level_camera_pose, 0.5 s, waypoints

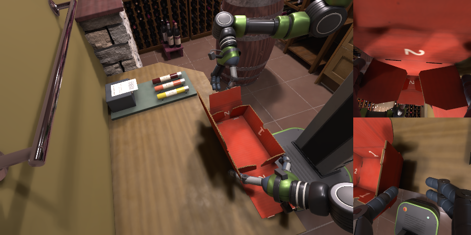R 119 495 517, -23 82 -52, -49 37 79, 46, tips 0 -32 145, 12 31 147, -12 31 147. L 192 565 225, -17 63 76, -97 0 -22, 126, tips 0 89 136, 12 -82 141, -12 -86 139. Base. Camera 1410, -10 78 61, 99 12 0
R530624379477582448451537579046t500500500i500500500m500500500 L548641306483563576403500478126t500500500i500500500m500500500 B500500500

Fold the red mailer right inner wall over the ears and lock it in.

R532622371483579442456547576046t500500501 Lt500499501i500499500m500502501
